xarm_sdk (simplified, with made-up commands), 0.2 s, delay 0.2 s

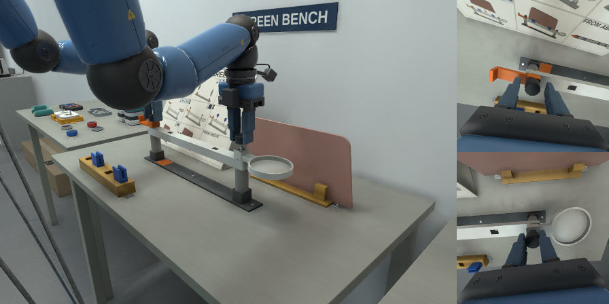R 486 -168 170, 1 0 -100, -7 -100 0, 28. L 558 235 154, 0 0 -100, -14 -99 0, 50. Base. Camera -95 -592 387, 74 59 -33, 62 -79 -2
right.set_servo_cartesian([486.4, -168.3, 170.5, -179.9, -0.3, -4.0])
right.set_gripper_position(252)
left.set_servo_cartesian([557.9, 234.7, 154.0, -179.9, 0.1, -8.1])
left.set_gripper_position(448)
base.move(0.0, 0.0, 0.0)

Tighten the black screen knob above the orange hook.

right.set_servo_cartesian([485.8, -167.6, 155.6, -179.9, -0.2, -4.8])
right.set_gripper_position(161)
left.set_servo_cartesian([558.2, 234.9, 153.8, -180.4, 0.1, -8.1])
left.set_gripper_position(186)
base.move(-0.1, -0.2, 0.0)
